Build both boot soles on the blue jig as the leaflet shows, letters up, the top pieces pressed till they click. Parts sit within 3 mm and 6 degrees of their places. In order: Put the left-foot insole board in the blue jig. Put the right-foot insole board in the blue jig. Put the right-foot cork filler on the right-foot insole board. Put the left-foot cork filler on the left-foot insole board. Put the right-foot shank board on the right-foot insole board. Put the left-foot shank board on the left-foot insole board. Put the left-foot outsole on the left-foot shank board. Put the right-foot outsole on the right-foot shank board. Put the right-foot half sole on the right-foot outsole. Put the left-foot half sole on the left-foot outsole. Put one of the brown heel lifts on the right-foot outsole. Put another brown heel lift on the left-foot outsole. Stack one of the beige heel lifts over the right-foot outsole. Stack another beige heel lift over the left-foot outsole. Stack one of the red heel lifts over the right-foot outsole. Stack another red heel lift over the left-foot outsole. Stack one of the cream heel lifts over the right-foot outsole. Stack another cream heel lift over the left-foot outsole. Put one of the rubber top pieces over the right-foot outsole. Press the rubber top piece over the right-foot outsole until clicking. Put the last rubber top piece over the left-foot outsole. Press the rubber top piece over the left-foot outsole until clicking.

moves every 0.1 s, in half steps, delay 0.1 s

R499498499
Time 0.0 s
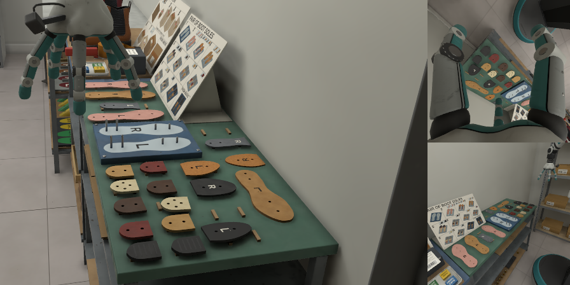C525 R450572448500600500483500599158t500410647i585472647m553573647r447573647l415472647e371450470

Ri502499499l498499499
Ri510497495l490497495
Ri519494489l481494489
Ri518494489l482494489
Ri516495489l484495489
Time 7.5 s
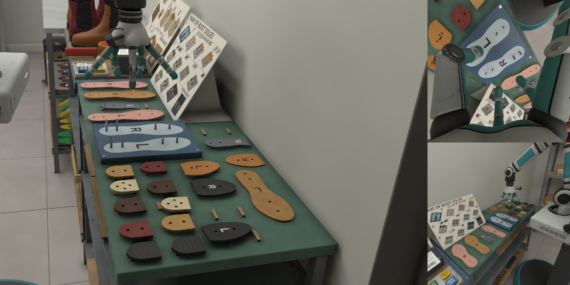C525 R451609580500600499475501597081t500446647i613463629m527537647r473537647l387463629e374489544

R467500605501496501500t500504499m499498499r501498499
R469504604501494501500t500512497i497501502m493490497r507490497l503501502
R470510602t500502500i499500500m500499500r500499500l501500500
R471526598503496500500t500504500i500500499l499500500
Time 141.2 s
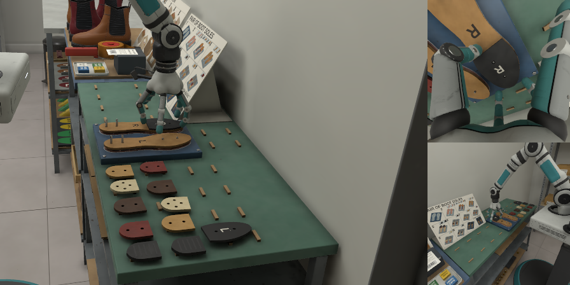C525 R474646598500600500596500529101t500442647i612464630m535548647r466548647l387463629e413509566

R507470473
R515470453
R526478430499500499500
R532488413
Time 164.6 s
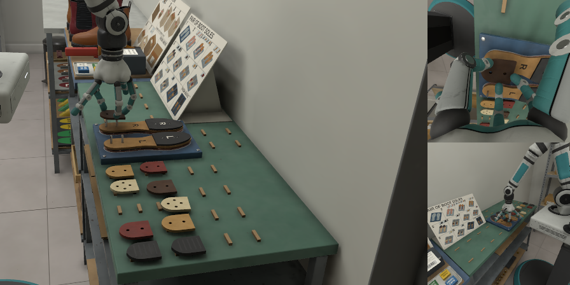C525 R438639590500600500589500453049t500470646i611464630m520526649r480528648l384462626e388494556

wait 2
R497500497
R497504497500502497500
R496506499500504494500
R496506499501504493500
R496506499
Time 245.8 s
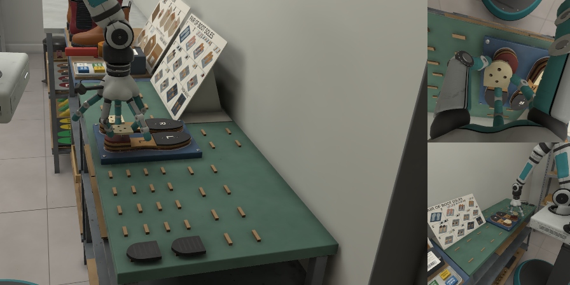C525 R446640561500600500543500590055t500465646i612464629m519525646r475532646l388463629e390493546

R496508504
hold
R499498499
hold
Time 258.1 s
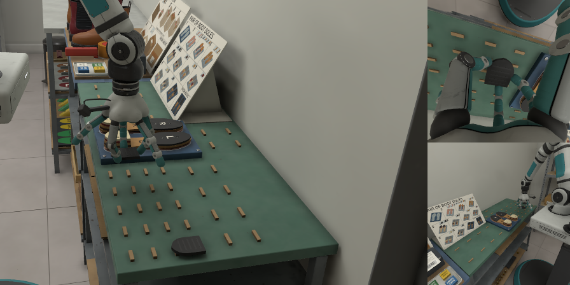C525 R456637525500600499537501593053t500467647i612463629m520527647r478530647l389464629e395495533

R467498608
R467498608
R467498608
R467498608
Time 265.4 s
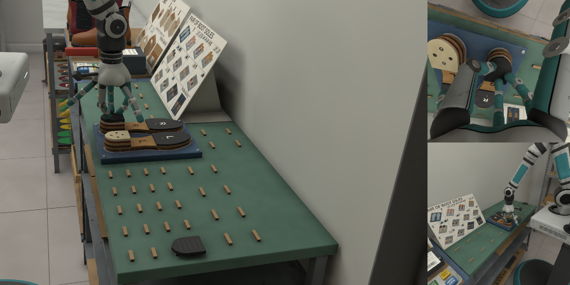C525 R437641590500600500537500593024t500479646i614463628m512516646r488516646l389464629e390494557

R499524496r499501501
R499526496m500502502r499501502
Rt500501502m501503503
hold
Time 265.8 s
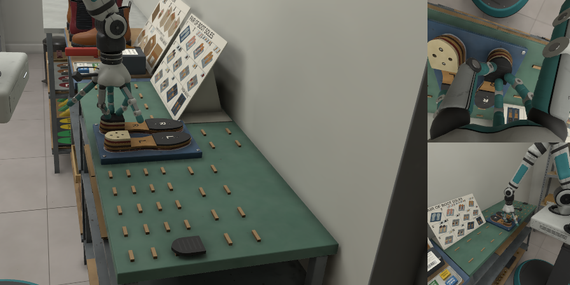C525 R437641590500600500537500593023t500480646i614463628m511516646r489516646l389464629e390495558

Rt500499501m501501501r499501501
R499526499m502501501r498501501
R499524499i502499498
R499506499t500500501i500500499m501501501r500501501
R499490496i500500501m500501501
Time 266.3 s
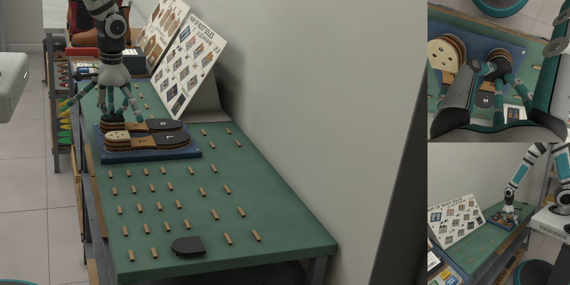C525 R437641590500600500537500593023t500480646i615463627m511516646r489516646l389464629e390495558

R501478493i499500501
R505470483t500497500i499500502m501502500r498502500
R514472463t500494499i499500501m504505499r496504499l499500500
R523478445t500491499m506507499r494507499l500500501
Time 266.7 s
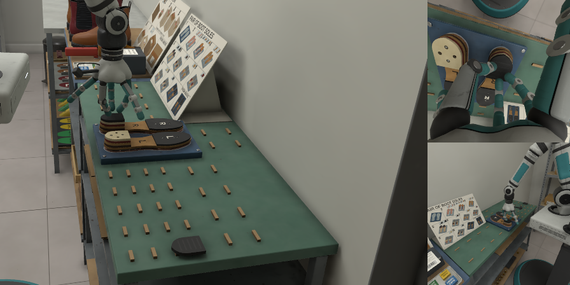C525 R438638589500600500537500593025t500480647i614463627m512517647r488517647l389464629e387493555

R535484425500502500500t500490500m507509500r493509500l500500501
R540492410t500489500m507510500r493510500l499500500
R546496402500502500500t500489500m507510500r493510500
R547498398t500488500m507510500r493510500
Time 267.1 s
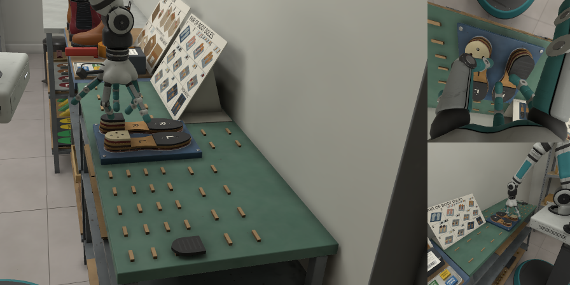C525 R444634574500600500538500593047t500468647i613463629m518525646r482525646l387463629e386492549

R548498396499502499500t500490500m506509500r494509500
R547500395499504499500r496506500
R547500395
R547500395m501501500
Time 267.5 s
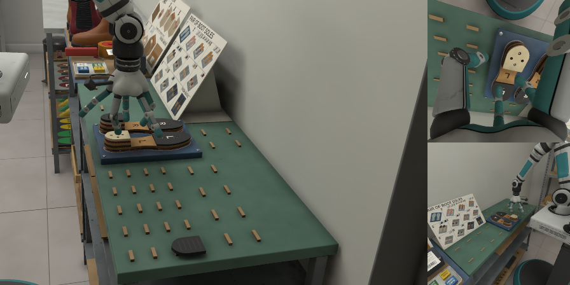C525 R453634555500600501539499592070t500457647i613463629m525535646r475535646l388464630e391493543

R548500396499502499500
R548500396
R547498398497504500500
R547498398
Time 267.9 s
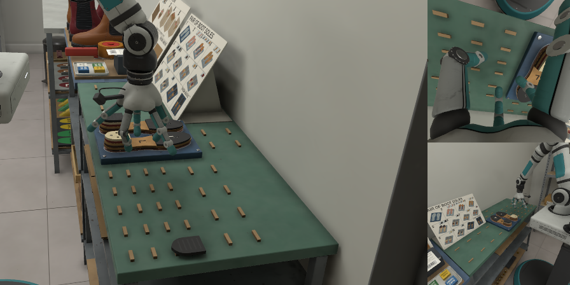C525 R465634530500600501541499591074t500455647i613463629m526537646r474537646l388464630e397495536

R548500396499502499500
R546500396499502499500
R546498396499504499500
R546498399
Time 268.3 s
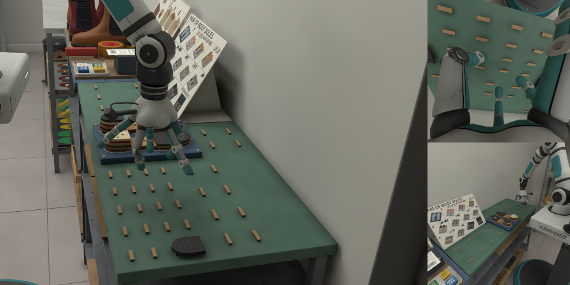C525 R475634508500600501543499590074t500455647i613463629m526537646r474537646l388464630e405500527

R546500399499502499500
R546500399497502500500
R546504399
R546510402499502499500
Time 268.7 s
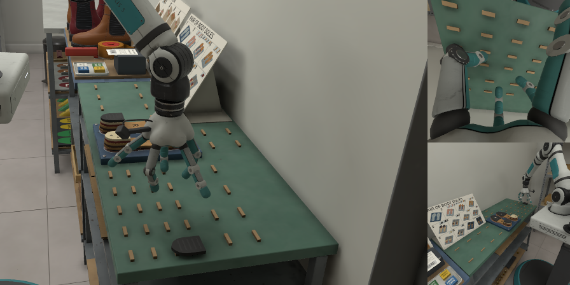C525 R485634486500600500544500590074t500455647i613463629m526537646r474537646l388464630e413507517

R543522408
R537534419499502499500
R528544440
R517548463499502499500
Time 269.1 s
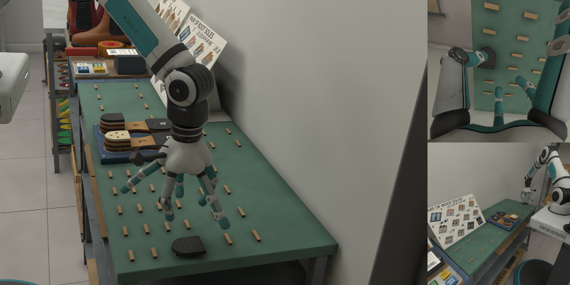C525 R493638468500600500545500589074t500455647i613463629m526537646r474537646l388464630e421518507

R505540483
R500528494
R499512501
hold
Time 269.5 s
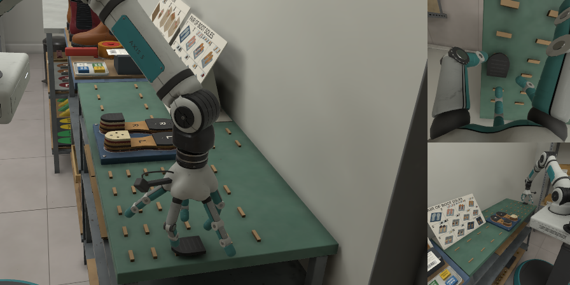C525 R497647461500600500546500589074t500455647i613463629m526537646r474537646l388464630e425526502

R497498503500500500500
hold
R499498501
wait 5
R497496503
hold
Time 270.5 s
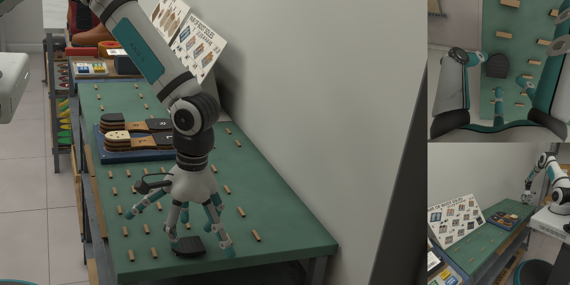C525 R497649461500600500546500589074t500455647i613463629m526537646r474537646l388464630e425526502

hold
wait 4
R497506503
R497512503
R497520503500502500500
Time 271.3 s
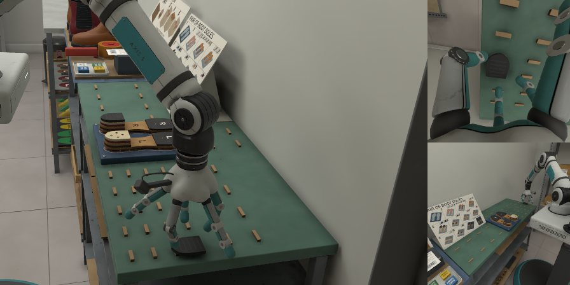C525 R497649461500600500546500589074t500455647i613463629m526537646r474537646l388464630e425526503

R499524501
R499524501
R499520501
R499514501
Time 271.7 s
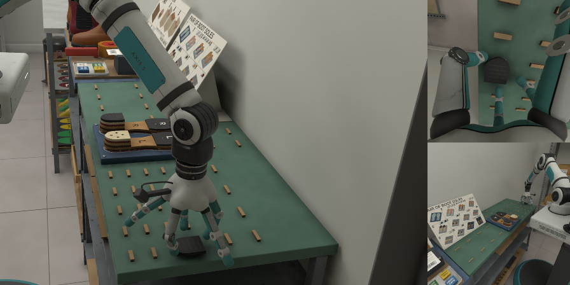C525 R497654462500600500547500588074t500455647i613463629m526537646r474537646l388464630e427529502

R499508501
R499502501
hold
hold
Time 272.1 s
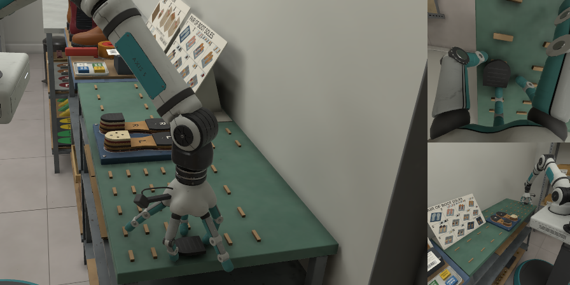C525 R497657462500600500547500588074t500455647i613463629m526537646r474537646l388464630e428530501

Rt500510500i499501501m491488501r504495500l497499496
hold
Rm492488500r503495500
Rt500504500l495498495
Rt500505499r502495500
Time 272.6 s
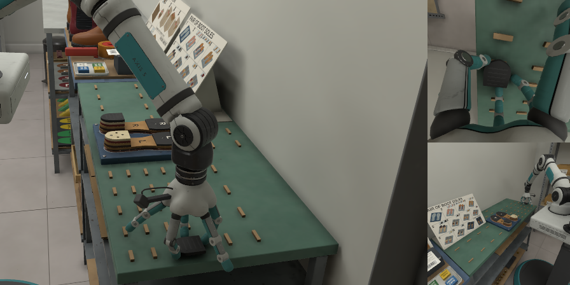C525 R497657462500600500547500588058t500463647i612464630m519526647r476534647l388464630e428530501

Rt500507498m498497499r503493499l496498495
Rt500509498m497495499r504491499l499500499
Rt500510497m496493498r505490498l502501501
Rt500510497m495492498r506489498l504501503
